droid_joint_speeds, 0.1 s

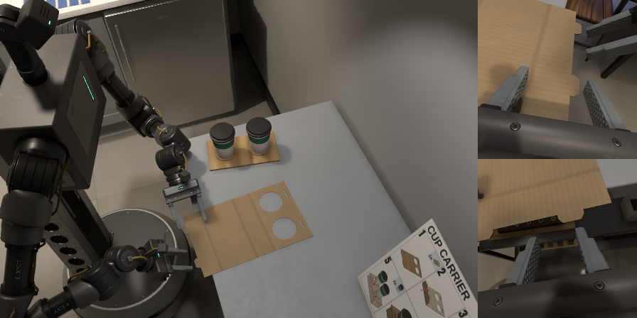R joints -27 49 -4 138 -26 -45 -123, 369 -308 801, 70 24 -67, 32 -95 -1, 46. L joints 18 0 -49 104 -43 -46 -145, 388 -184 817, 26 -81 -52, -95 -32 3, 71. Torso joints 708. Camera 594 -930 2081, -3 61 -79, 100 -3 -7

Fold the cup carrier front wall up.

[0.31, -0.63, -0.30, -0.13, 0.05, -0.35, -0.55, 0.58, -0.01, 0.00, -0.01, 0.01, 0.01, -0.02, -0.01, 0.35, 0.000]
